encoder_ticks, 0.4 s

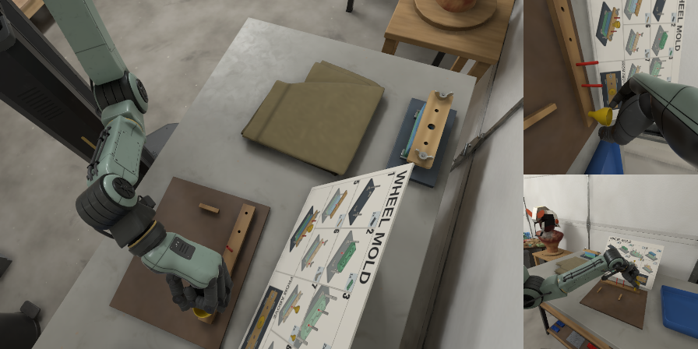R joints 104 22 96 23 -69 -83, -21 -674 79, -38 -55 -74, 82 -57 -1, 31, tips 19 21 148, 19 90 149, 8 52 90, -13 48 79. Torso joints 588. Base. Camera 120 -783 714, 13 39 -91, 85 -52 -10
3231,2295,3140,2314,1259,1109,31,19,21,148,19,90,149,8,52,90,-13,48,79,588,0,0,2048

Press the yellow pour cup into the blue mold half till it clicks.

3232,2292,3140,2316,1261,1107,24,19,27,148,19,86,149,7,52,89,-13,48,80,588,0,0,2048
